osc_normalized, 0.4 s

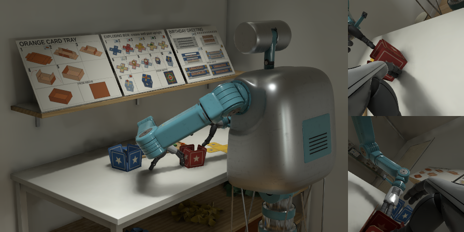R 443 -16 113, 12 68 -72, 27 68 68, 69, tips 14 5 124, 21 89 125, 4 90 125. L 483 132 5, 18 -2 -98, 27 96 3, 96, tips 14 28 114, 21 -121 114, 4 -122 115. Base. Camera -1038 1564 740, 70 -68 -24, -69 -72 1

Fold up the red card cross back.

[0.056, 0.105, -0.008, 0.313, 0.033, -0.042, -0.47, 0.006, 0.000, 0.003, 0.000, 0.000, 0.000, 0.000, 0.000, 0.000, 0.007, 0.021, 0.003, 0.000, 0.000, 0.000, -1.00, 0.000, 0.000, 0.000, 0.000, 0.000, 0.000, 0.000, 0.000, 0.000, 0.000, 0.000, 0.000]
